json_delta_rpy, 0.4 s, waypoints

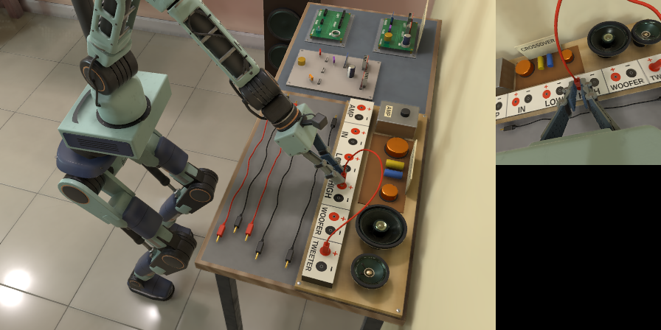R 626 -125 928, 65 -6 -76, -8 -100 1, 11. Base. Camera 630 -831 1801, -19 61 -77, 97 24 -5

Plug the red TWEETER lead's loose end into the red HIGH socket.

{"arm": {"position": {"x": -0.8, "y": 0.6, "z": -5.0}, "rotation": {"roll": 0.2, "pitch": 0.2, "yaw": 0.1}, "grip": 0.00}}
